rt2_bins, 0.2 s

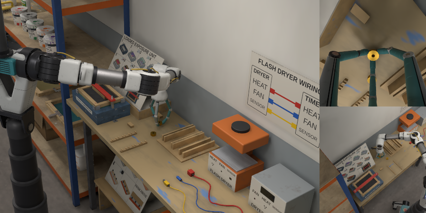R 533 -470 25, 0 0 -100, -43 -90 0, 23, tips 0 -17 199, 16 9 199, -15 9 199. Base. Camera -1400 -1221 1331, 81 31 -50, 37 -93 1

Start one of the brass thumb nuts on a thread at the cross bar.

0 128 129 154 128 128 132 243 128 128 128 128 128 128 128 128 128 128 128 128
